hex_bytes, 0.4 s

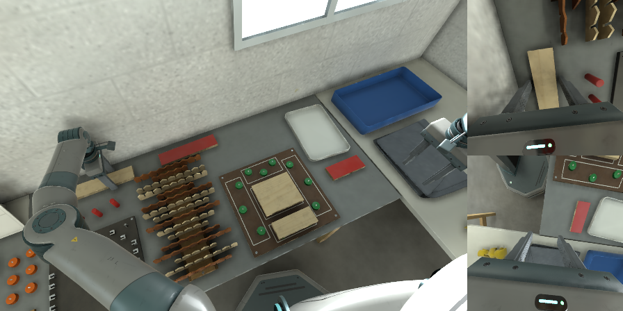R 533 662 351, 0 100 0, -40 0 92, 66. L -508 862 443, 0 100 -1, 40 -1 -92, 74. Base. Camera 880, -2 85 53, 100 3 0

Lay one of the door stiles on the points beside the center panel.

8008008008008008007B77F980380D800800800A7E800800800
